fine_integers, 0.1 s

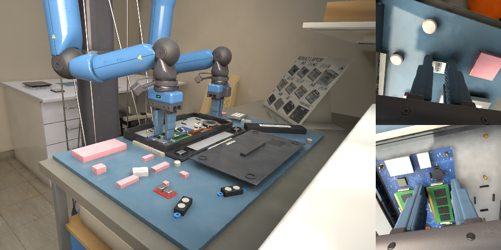R 380 -87 36, 0 0 -100, -100 -1 0, 36. L 335 246 25, 0 0 -100, -12 99 0, 19. Base. Camera 879 -573 277, -62 73 -30, 75 66 5
37990,-8696,3608,22351,-22072,44,3577,33541,24566,2451,-1886,31357,16,1899,0,0,0

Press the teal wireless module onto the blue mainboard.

38023,-8663,3594,22356,-22082,10,4377,33552,24569,2425,-1876,31367,23,13,-12,4,0
